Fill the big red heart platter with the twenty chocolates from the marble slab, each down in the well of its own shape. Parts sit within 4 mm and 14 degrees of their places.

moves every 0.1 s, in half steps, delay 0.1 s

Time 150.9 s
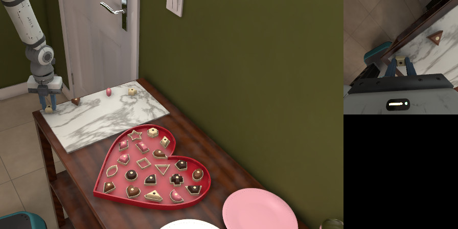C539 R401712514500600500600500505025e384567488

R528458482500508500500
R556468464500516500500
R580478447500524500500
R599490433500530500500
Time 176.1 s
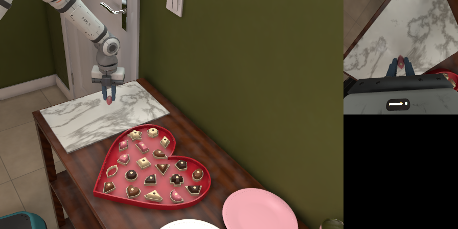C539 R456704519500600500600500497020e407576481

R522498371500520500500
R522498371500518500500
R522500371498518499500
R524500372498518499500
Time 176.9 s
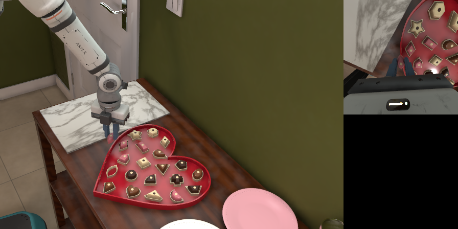C539 R465704468500600500595500470020e411570455

R517520396499516502500
R513524424498512499500
R508520453498506499500
R506512478
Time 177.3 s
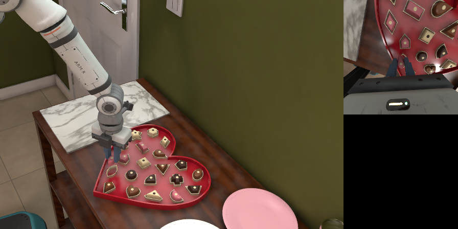C539 R469707447500600501592501460020e415572444

hold
hold
hold
hold
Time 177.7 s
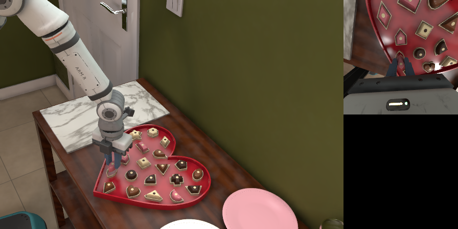C539 R470709445500600500591500459020e417573443

R497512501
R497524501500502500500
R497528501
R500522500
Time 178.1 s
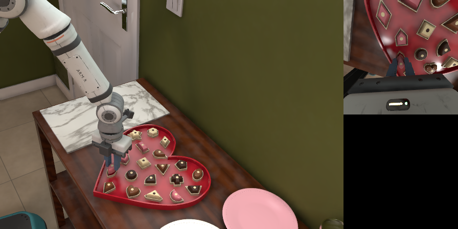C539 R469712445500600500591500458020e418574443

R500512500
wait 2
R500500500
hold
R500500500500500500506
hold
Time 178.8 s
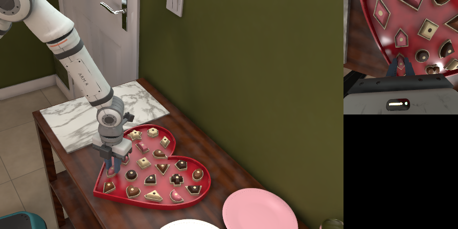C539 R469714445500600500591500458020e420576443

hold
hold
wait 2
R500482500
R500464500
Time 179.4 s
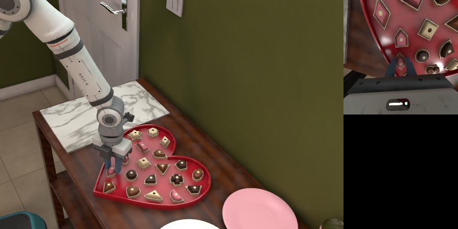C539 R469714445500600500591500458026e420576443

R506454505498502499500
R515456511497506501500
R530462525497512503500
R541460535494518504500
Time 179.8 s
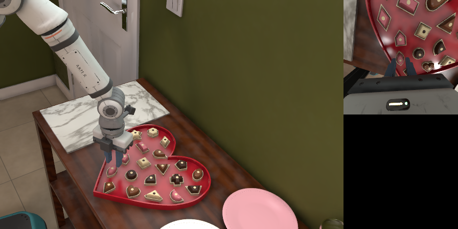C539 R471706446500600499590500457026e416572444

R552438544492522503500
R557410548491522505500
R559392549493524506500
R559392549493524506500
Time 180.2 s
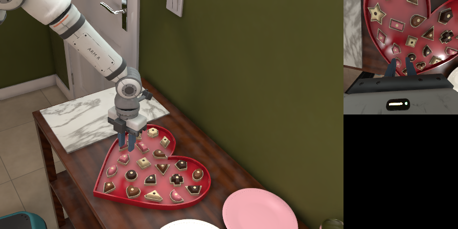C539 R479697453497600495584500446026e415572449

R561392550493524506500
R558392551493524506500
R559392549494524508500
R557394548494524508500
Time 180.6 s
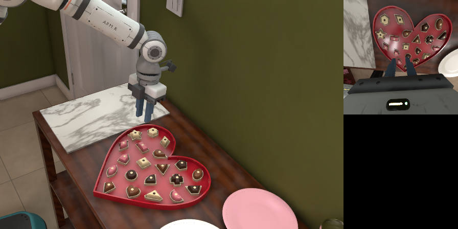C539 R492672464492599490573499432026e415573453

R553402547495522506500
R547414541496520505500
R534438531496514505500
R523462517498510504500
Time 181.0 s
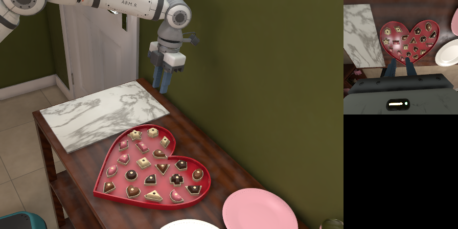C539 R503652474486598488562500421026e422580458

R509484509
R504494502
hold
hold
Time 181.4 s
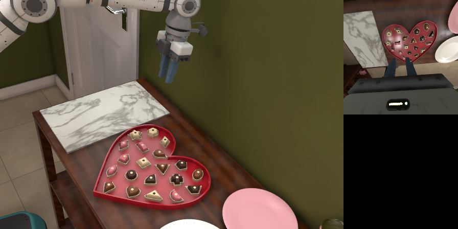C539 R506647476483598488558500419026e426584460

hold
hold
hold
hold
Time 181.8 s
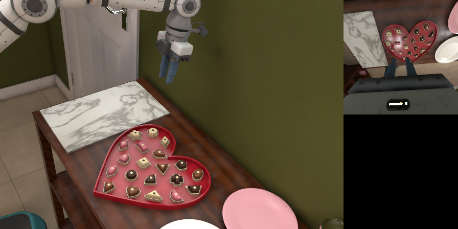C539 R506647476483598488558500419026e426584460

hold
hold
hold
hold
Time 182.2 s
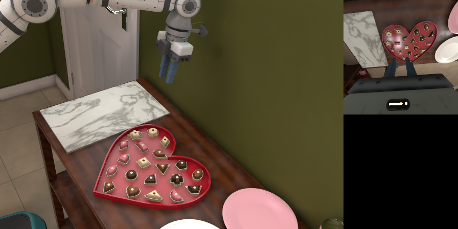C539 R506647476483598488558500419026e426584460

done
